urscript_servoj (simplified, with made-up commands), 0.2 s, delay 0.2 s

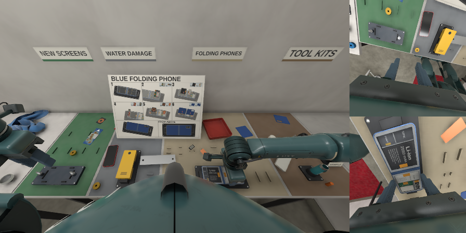R joints 68 54 -104 133 -122 89 -5, 276 -225 847, 0 -22 -98, 100 0 0, 66. L joints 121 106 -109 138 93 -104 35, 248 385 1030, 0 -1 -100, 1 -100 1, 43. Torso joints 431. Base. Head 0 46. Camera 110 0 1360, 69 0 -72, 0 -100 0
right: servoj([1.1950, 0.9361, -1.8159, 2.3226, -2.1365, 1.5615, -0.0901])
right: rq_move(103)
left: servoj([2.1165, 1.8515, -1.8987, 2.4128, 1.6315, -1.8093, 0.6024])
left: rq_move(156)
set_torso([0.431])
set_base([0.000, 0.000, 0.0000])
set_head([-0.0010, 0.8028])

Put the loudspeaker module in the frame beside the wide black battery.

right: servoj([1.2091, 0.9423, -1.8038, 2.3387, -2.1154, 1.5764, -0.0899])
set_head([0.0009, 0.8012])
